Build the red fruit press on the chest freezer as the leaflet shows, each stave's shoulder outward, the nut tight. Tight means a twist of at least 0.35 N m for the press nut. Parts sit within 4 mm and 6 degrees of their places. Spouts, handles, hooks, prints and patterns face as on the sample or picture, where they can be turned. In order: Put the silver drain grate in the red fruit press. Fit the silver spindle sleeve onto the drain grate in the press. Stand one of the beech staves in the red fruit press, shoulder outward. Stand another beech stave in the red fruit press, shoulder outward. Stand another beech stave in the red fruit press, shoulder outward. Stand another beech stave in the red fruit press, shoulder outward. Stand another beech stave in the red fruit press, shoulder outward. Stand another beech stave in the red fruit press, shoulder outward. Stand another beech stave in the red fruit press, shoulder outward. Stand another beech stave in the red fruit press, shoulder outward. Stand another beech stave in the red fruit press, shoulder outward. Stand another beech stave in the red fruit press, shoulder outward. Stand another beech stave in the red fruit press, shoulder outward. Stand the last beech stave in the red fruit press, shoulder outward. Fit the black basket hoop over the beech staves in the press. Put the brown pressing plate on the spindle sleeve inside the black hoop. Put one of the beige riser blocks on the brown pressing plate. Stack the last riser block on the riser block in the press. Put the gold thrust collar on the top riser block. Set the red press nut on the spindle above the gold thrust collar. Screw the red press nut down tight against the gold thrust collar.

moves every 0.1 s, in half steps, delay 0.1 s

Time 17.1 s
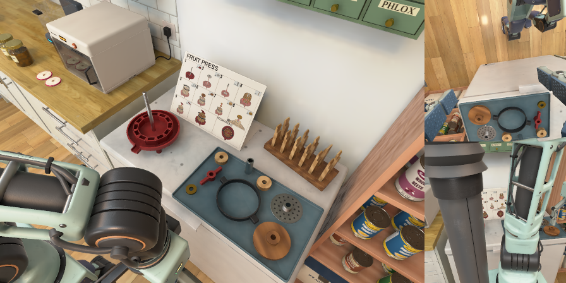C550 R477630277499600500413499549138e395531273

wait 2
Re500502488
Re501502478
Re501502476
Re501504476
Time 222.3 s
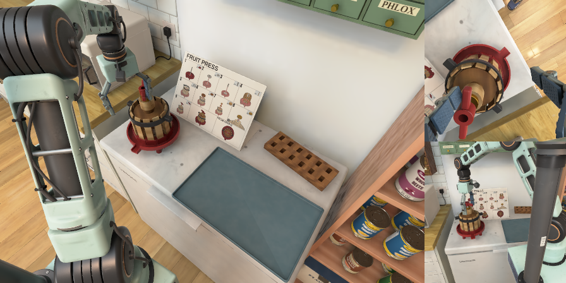C550 R428643407500600499420499440122e440543325

R440500516500484500500
R457502540498482500500
R478502557498480502500
R509502563500480502500
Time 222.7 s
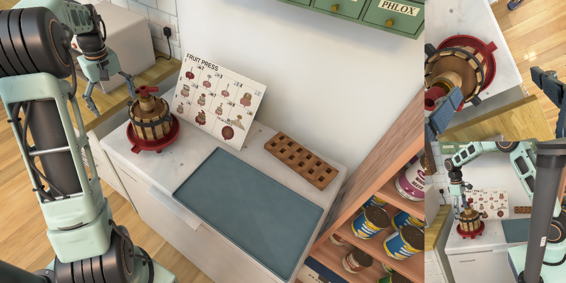C550 R416642409500600499428500431122e436546329

R537502559502480502500
R559502539502482500500
R578502520502482500500
R580500490500482500500
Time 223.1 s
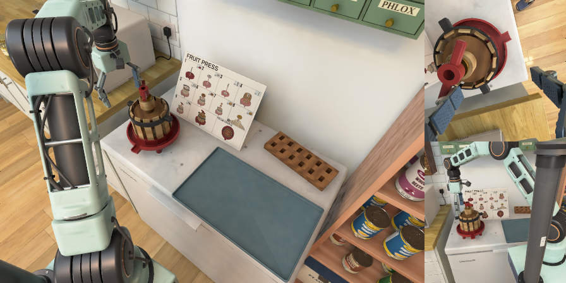C550 R422643421500600499439499421122e439552338

R575500464500482500500
R557500440500480500500
R533500427500480500500
R503500425500482498500
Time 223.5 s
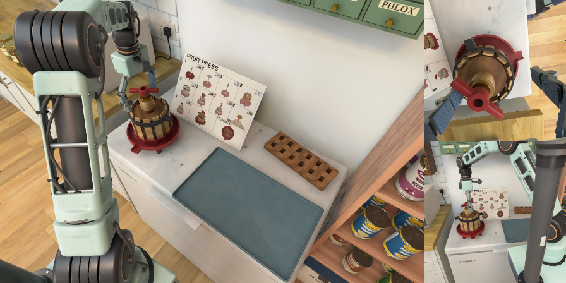C550 R438643412499600499453498412122e447544328

R480500430500482498500
R455500450498482500500
R444502476498482500500
R442502506498480500500
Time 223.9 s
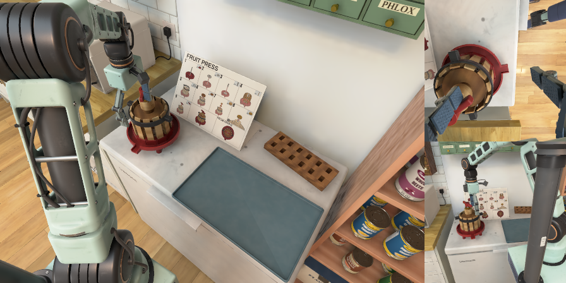C550 R434643400499600500464499407122e446540320

R447502530498480500500
R469502553500482500500
R493502566500482500500
R523502568500480502500
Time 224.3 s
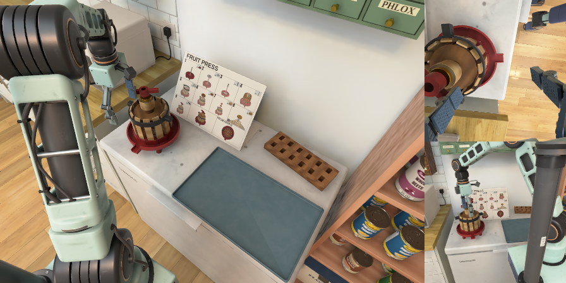C550 R424644405500600499478499403122e443543326

R549502561500480502500
R572502539502482500500
R581502515502482500500e524500501
R581500484502482500500
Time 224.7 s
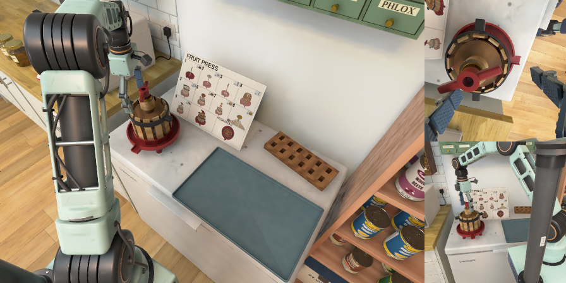C550 R433644418499600498492498400122e447549336

R571500462502482500500
R551500441500482498500
R524500431500482498500
R493500433500482498500
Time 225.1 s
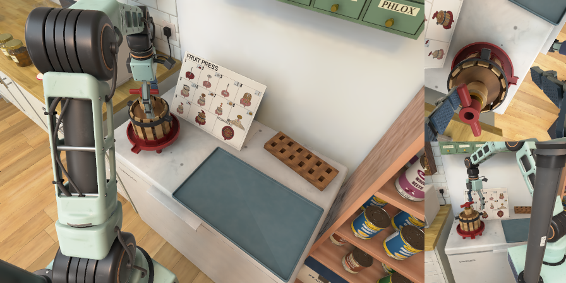C550 R448644409499600499509499400122e452542325

R471500443498480500500
R452500468498480500500
R440502492498482500500
R443502521498482500500
